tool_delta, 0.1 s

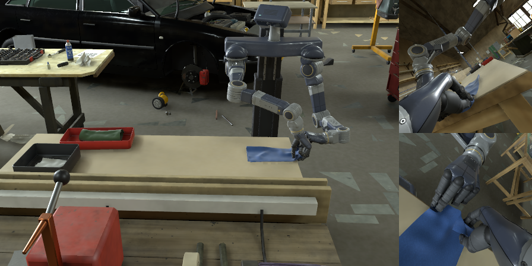R 457 909 1655, -33 94 -3, 94 33 -5, 9, tips 16 36 123, 23 60 124, 6 60 124, -10 40 65, -22 39 58. L 480 909 1750, -71 70 -9, 69 72 8, 0, tips 14 -40 125, 24 -46 124, 7 -49 126, -10 -43 56, -22 -41 51. Base. Camera 1744, 0 43 90, 100 1 0

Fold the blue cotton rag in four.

R500503500500500500497t500502499i500499500m500498499r500500499l501500498 L500500500t504471487i495509495m497514491r500500500l501501500 B500500500
